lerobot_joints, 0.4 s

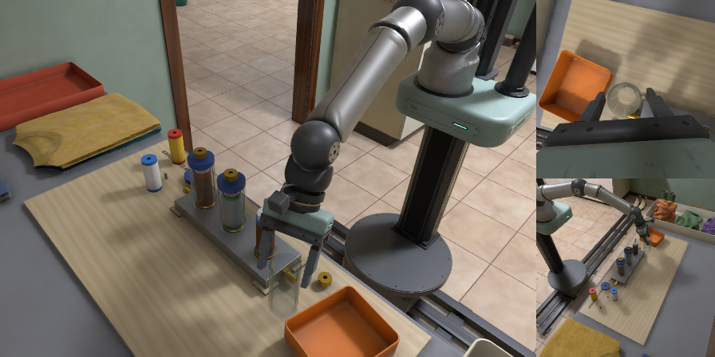R joints -8 67 1 47 6 42 -13, 831 137 114, 41 14 -90, 31 -95 0, 72. Torso joints 579. Base. Camera 1178 445 688, -55 -56 -63, -72 69 1
{"j1.pos": -8.4, "j2.pos": 66.7, "j3.pos": 0.6, "j4.pos": 46.9, "j5.pos": 5.6, "j6.pos": 41.5, "j7.pos": -13.1, "grip.pos": 66, "t1.pos": 579.2, "forward.pos": 0.0, "left.pos": 0.0, "turn_left.pos": 0.0}

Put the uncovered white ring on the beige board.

{"j1.pos": -8.5, "j2.pos": 64.6, "j3.pos": 0.3, "j4.pos": 46.5, "j5.pos": 5.3, "j6.pos": 44.4, "j7.pos": -12.7, "grip.pos": 66, "t1.pos": 579.3, "forward.pos": 0.0, "left.pos": 0.0, "turn_left.pos": 0.0}
